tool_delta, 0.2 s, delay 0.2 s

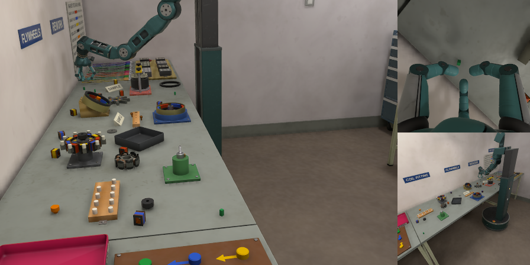R -701 484 2287, 0 100 0, 57 0 -82, 24, tips 0 -20 137, 18 10 136, -18 10 137. Base. Camera 1321, -1 34 94, 100 2 0

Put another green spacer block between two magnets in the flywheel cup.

R496496509500500489501t500500500i500500500m500500500 B500500500
